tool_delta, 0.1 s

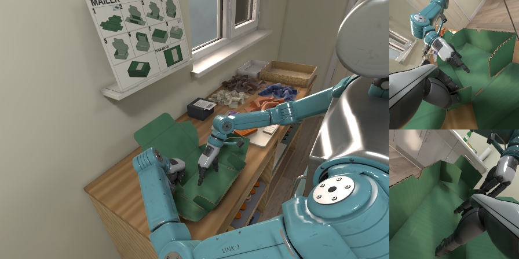R 16 671 617, -1 100 -1, -72 -2 -70, 61, tips 14 -6 125, 15 95 127, 6 45 63. L -104 616 543, -13 99 9, -58 0 -82, 0, tips 13 -39 124, 21 -51 125, 4 -52 125. Base. Camera 686, -3 58 82, 100 6 0

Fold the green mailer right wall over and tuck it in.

R502496517502501500484t500508502i500497501m500500500 L524500505500483501500t505484495i499510496m501505498 B500500500
